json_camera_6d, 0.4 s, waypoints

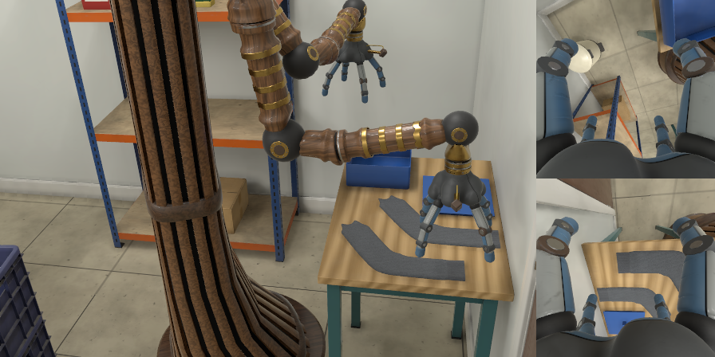R 458 141 1497, 9 90 43, -48 -34 81, 195, tips 0 -110 179, 109 0 179, 0 109 179, -109 0 179. L 313 -332 2218, 6 86 50, 22 48 -85, 195, tips 0 110 179, 110 0 179, 0 -110 179, -110 0 179. Base. Camera 1054, -7 -86 -50
{"right": {"position": [0.458, 0.141, 1.497], "rotation": [-0.872, 0.284, -0.400, -0.481, -0.339, 0.809], "gripper": 0.195, "thumb": [0.000, -0.110, 0.179], "index": [0.109, 0.000, 0.179], "middle": [0.000, 0.109, 0.179], "ring": [-0.109, 0.000, 0.179]}, "left": {"position": [0.313, -0.332, 2.218], "rotation": [0.973, -0.167, 0.161, 0.222, 0.478, -0.850], "gripper": 0.195, "thumb": [0.000, 0.110, 0.179], "index": [0.110, 0.000, 0.179], "middle": [0.000, -0.110, 0.179], "ring": [-0.110, 0.000, 0.179]}, "base": [0.000, 0.000, 0.000]}

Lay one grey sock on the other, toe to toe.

{"right": {"position": [0.441, 0.150, 1.562], "rotation": [-0.843, 0.319, -0.434, -0.534, -0.391, 0.750], "gripper": 0.195, "thumb": [0.000, -0.110, 0.179], "index": [0.109, 0.000, 0.179], "middle": [0.000, 0.109, 0.179], "ring": [-0.109, 0.000, 0.179]}, "left": {"position": [0.315, -0.335, 2.219], "rotation": [0.973, -0.170, 0.158, 0.223, 0.484, -0.846], "gripper": 0.195, "thumb": [0.000, 0.110, 0.179], "index": [0.110, 0.000, 0.179], "middle": [0.000, -0.110, 0.179], "ring": [-0.110, 0.000, 0.179]}, "base": [0.000, 0.000, 0.000]}
